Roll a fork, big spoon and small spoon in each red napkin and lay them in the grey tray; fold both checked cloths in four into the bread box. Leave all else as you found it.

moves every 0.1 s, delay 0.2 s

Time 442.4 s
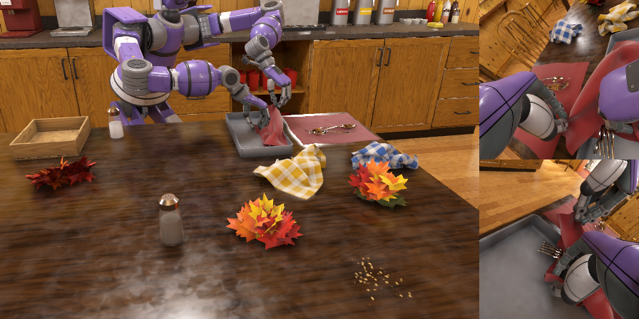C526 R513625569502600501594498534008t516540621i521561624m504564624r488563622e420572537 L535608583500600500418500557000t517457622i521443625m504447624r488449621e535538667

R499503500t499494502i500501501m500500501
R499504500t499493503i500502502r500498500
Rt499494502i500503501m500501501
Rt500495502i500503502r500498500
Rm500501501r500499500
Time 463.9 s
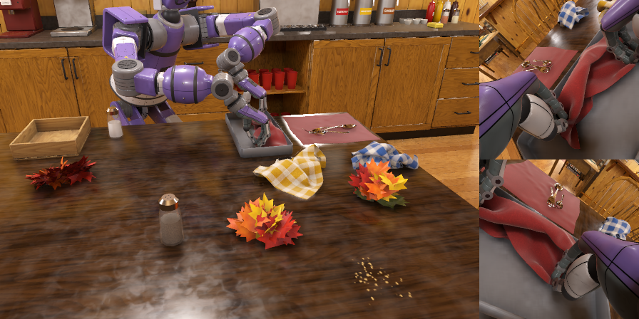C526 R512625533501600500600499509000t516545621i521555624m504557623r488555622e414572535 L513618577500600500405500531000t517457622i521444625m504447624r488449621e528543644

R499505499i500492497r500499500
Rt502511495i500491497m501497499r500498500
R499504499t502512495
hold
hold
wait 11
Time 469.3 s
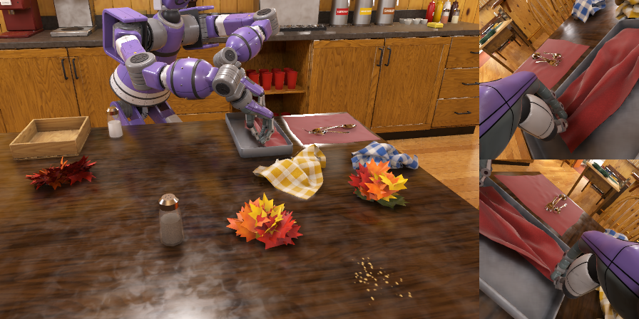C526 R513615518500600501594500533000t514548621i521554624m505553623r488552622e425568538 L511616579500600500402500518000t517457622i521444625m504447624r488449621e527543642

R495502503 L497502500
R495501503 L497502500
R495501502 L497502501
R495502503 L498502501e499497499
R496502504 L498502501
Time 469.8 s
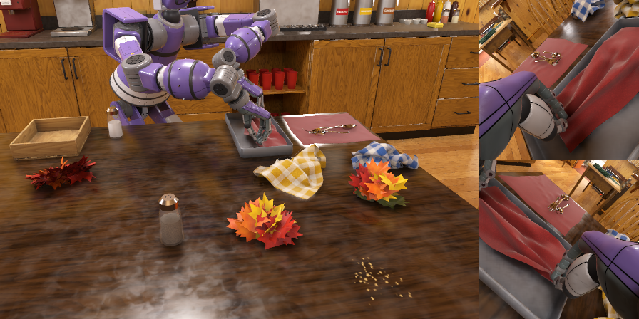C526 R511616519500600500594500534000t514548621i521554624m505553623r488552622e422568537 L510617579500600500402500517000t517457622i521444625m504447624r488449621e526544641

R496503503 L498502500
R496504503 L498503501
R497504503 L499503501
R498503504 L499503501
R498504503 L499503500
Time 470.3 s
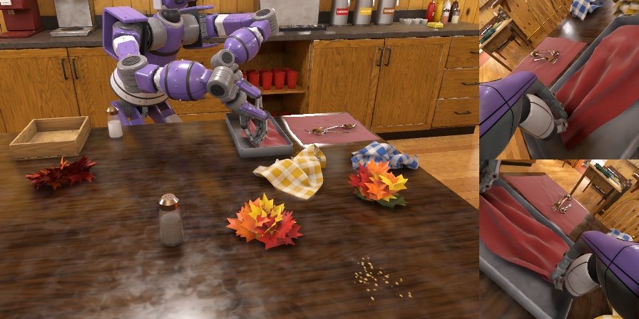C526 R509617521500600500594500534000t514548621i521554624m505553623r488552622e418569536 L509618579500600500402500518000t517457622i521444625m504447624r488449621e526544640

R498505503 L499504500
R499506502 L499505501
R499506501 L499505501
R500506501 L499504500
R500506501 L500504500
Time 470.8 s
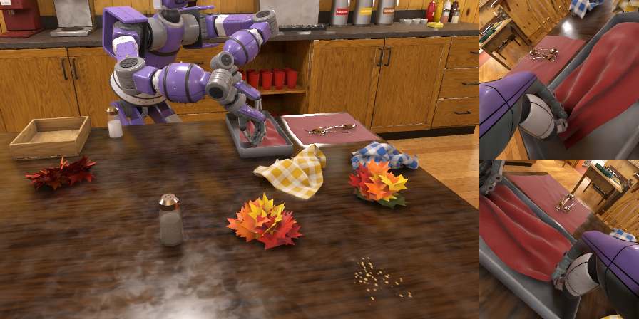C526 R508620522500600500594500534000t514548621i521554624m505553623r488552622e417571536 L508620580500600500402500518000t517457622i521444625m504447624r488449621e526545640

R500505500 L500504501
R500504500 L500504501
R500502500
L500501500
hold
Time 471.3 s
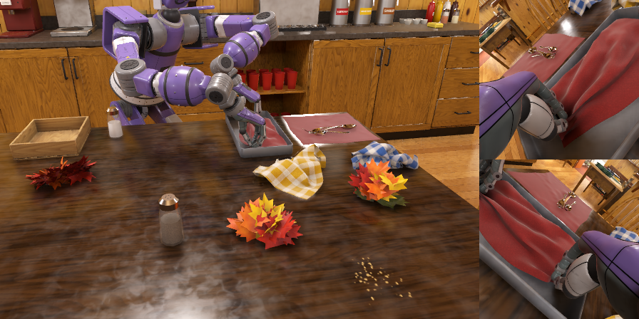C526 R508623522500600501594500534000t514548621i521554624m505553623r488552622e417572536 L508623580500600500402500518000t517457622i521444625m504447624r488449621e526546640

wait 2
Rt503507497i500492497m500499500r500501500 Lt500492497i499508497m500501499r500499500
Rt502497501i500499499m499503501r500505500 Lt499500500i499502499m500497501r500494500
Rt502486503i500506501m499508502r500508500 Lt498509502i500496500m500492501r500490500
Rt501483504i500508501m500508502r500508500 Lt498512502i500494500m500491501r500490500
Rm500506501r500507500 Lt499512502m500493501
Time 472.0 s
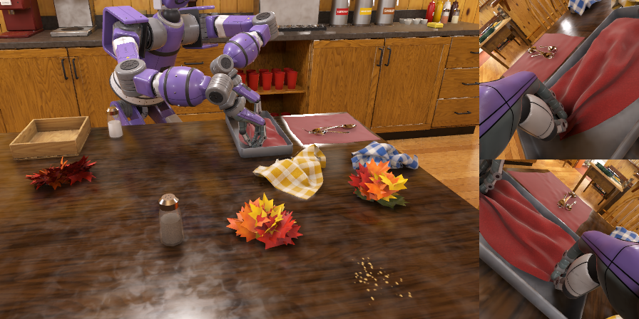C526 R508623522500600501594500534000t514547621i521555624m504555624r488554622e417572536 L508623580500600500402500518000t516457622i521443625m504445624r488446621e526547640

Lt500506501m500497501
Rt500498500 Lt500501500
hold
Lm500501500
hold
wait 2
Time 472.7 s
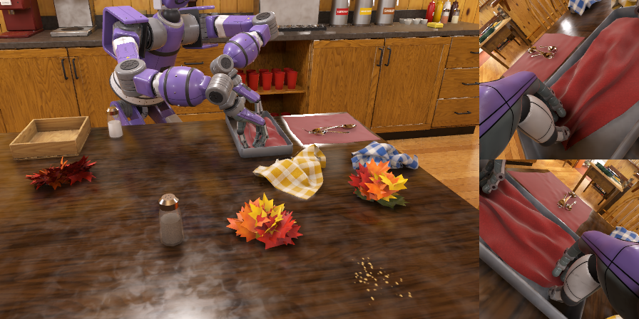C526 R508623522500600500594500534016t515531624i521562626m504563625r488563622e417572536 L508623580500600500402500518016t515469624i521438625m504438626r488438621e526547640

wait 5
R500499500 L500499500
R500497500 L500497500
R500494500e498495498 L501493500
R501491501e500492497 L501491500
R502489503 L501490499
R504488505500501499500t500498500i500503500m500502500r500503500 L502489498t500503500i500497500m500497499r500496500
R507489508500502500500t500493500i500508500m500507500r500507500 L504489497t500508500i500493500m500492499r500492500
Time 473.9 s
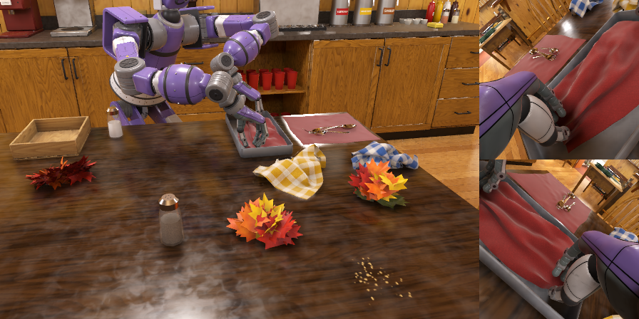C526 R508621523500600500594500534016t515531624i521562626m504563625r488563622e417570536 L509620580500600500402500517016t515468624i521438625m504438626r488438621e526545640

R509490512500503500500t500493500i500507500r500507500 L506489496m500493500
R511490515500503500500 L507490495e500491502
R511491515500503500500 L507491495
R511491515500503500500 L507491495
R509493512500503500500 L506493496
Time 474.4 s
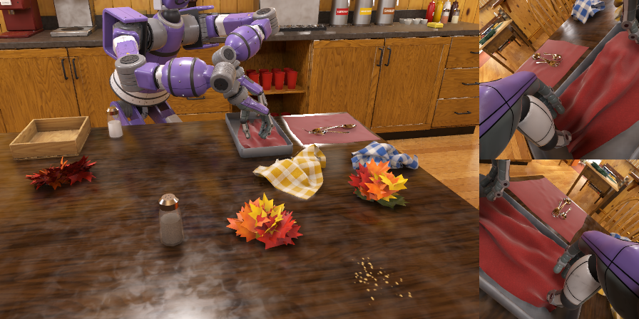C526 R511615527501600500595499530030t515525624i521569626m504569625r488570622e418568535 L511615578500600500402500517030t515476624i521431625m504431625r488430621e526542641

R506495509 L504495497
R504497506500501500500 L502497498
R502498503500501500500 L501499499
R501499501
L500500500
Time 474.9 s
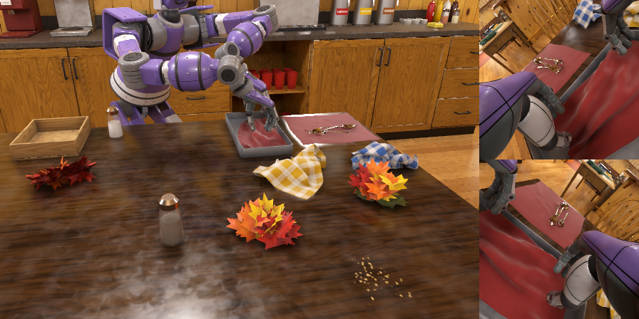C526 R516612533500600500596500526031t515524624i521570626m504570625r488570622e420566536 L513611576500600500402500518031t515476624i521431625m504431625r488430621e526540642

hold
L500500500500499500500
R501501500500499498500 L500501500
R502502500501499496500 L500503499500499500500
R503503499502499495500 L501504498500498500500
R504503499502499495500 L501504498500498500500
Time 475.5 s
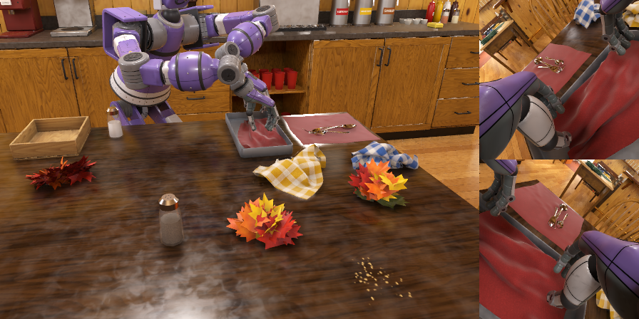C526 R516611533502600500596498527031t515524624i521570626m504570625r488570622e420567536 L514612576500600500401500517031t515476624i521431625m504431625r488430621e526540642

R504503500502498494500 L501504498500498500500
R504503500502498494500 L501504498500498499500
R504504500502498494500 L500505498500498499500
R505503500502498494500 L500505498500498500500
R504504500502498494500 L501505498500498500500
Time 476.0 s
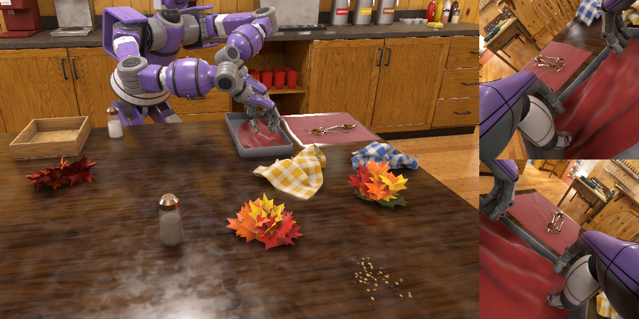C526 R518613533511599504595488529031t515524624i521570626m504570625r488570622e418570536 L514614575501600500401500513031t515476624i521431625m504431625r488430621e525542640

R504503500502498494500 L501504498500498500500
R503504500502499494500 L500505498500498500500
R504504500502499495500 L501505498500498499500
R504505500501499495500 L501505498500498499500
R504504500501499495500 L500505499
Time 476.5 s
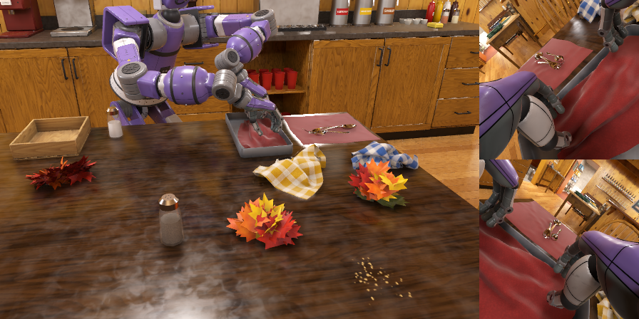C526 R521615533523597508592476531031t515524624i521570626m504570625r488570622e418575537 L514616574501600500400501509031t515476624i521431625m504431625r488430621e524544638

R503504500501499496500 L500506499500499500500
R502504500501499498500 L500506499
R501504500 L500505499
R501504500 L501503500
L501502500
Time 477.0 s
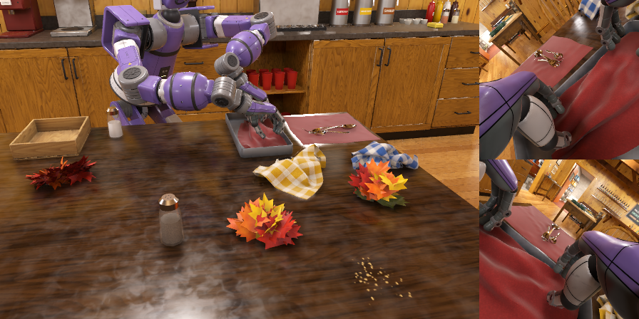C526 R523617534529595510590469532031t515524624i521570626m504570625r488570622e418578539 L514619573501600501400501507031t515476624i521431625m504431625r488430621e524546637

hold
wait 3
R500501500
R500502500 L499502500
R500503500 L499503500
R500504500 L500504500e500499500
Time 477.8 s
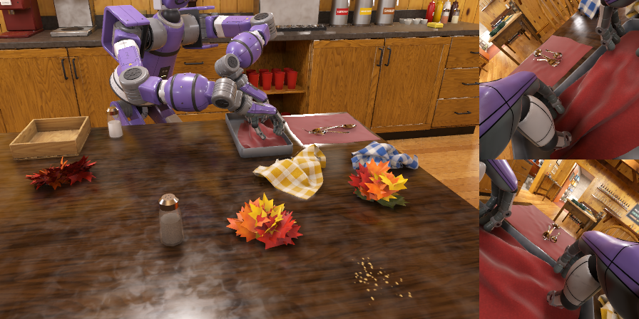C526 R523618534529595510590470532031t515524624i521570626m504570625r488570622e418579539 L515620573501600500400501507031t515476624i521431625m504431625r488430621e524547636

R500504500 L501504500e500499500
R500504500 L500504500500499500500e500500500
R500505500 L500505500m500499500
R500499500 L500500500500500500500r500499501
Lr500498501
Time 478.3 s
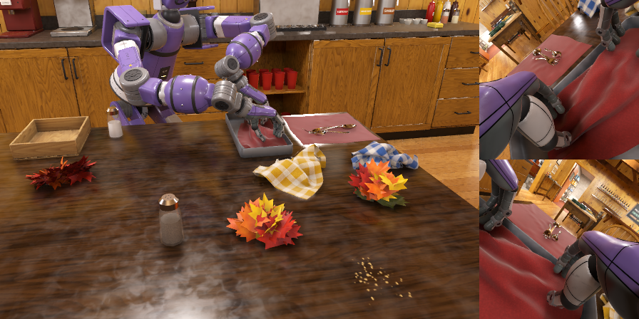C526 R523620534529595510590469532031t515524624i521570626m504570625r488570622e418580539 L514622573502600500400502507030t515476624i521431625m504431625r488431621e523547636

L501499500m500498501r500498501
Lm500499500
Lr500498501
hold
hold
